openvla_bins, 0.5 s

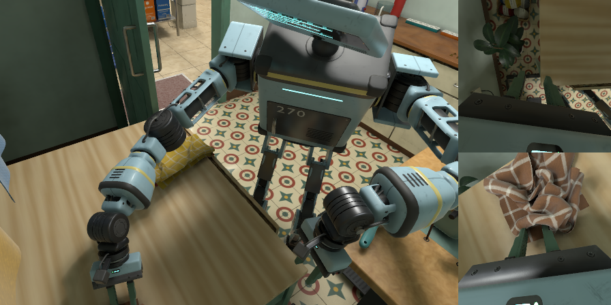R -258 378 740, 12 98 18, -96 16 -23, 30. L 174 266 681, -21 76 62, -33 -65 68, 39. Base. Camera 974, 4 -74 -68

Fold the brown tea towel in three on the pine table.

127 132 131 128 128 128 70 128 128 128 128 128 128 93 128 128 128
